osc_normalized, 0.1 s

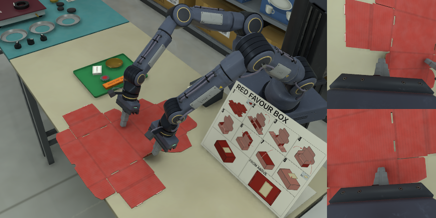R 687 -9 18, 31 21 -93, 33 -94 -10, 0. L 609 229 74, 27 -12 -96, 33 -92 21, 0. Base. Camera 833 1059 1052, -22 -71 -67, -96 28 1

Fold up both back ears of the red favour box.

[0.000, 0.000, 0.000, 0.000, 0.000, 0.000, 1.00, 0.038, -0.105, -0.019, 0.000, 0.000, 0.000, 1.00, 0.000, 0.000, 0.000]
